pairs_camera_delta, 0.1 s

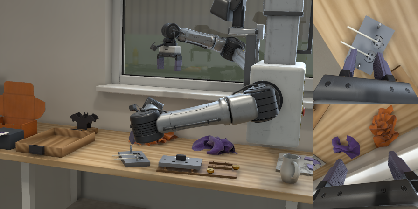R 59 -177 2109, -4 98 17, -77 -14 63, 94. L -84 149 1881, -38 77 51, 83 5 55, 40. Base. Camera 577, 3 -98 -17

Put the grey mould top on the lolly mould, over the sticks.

R: position x=+0 y=+0 z=+0 | L: position x=+36 y=+4 z=-10 rotation rx=-9.5 ry=+20.8 rz=+12.2 | base forward=+0 left=+0 turn_left=+0.0
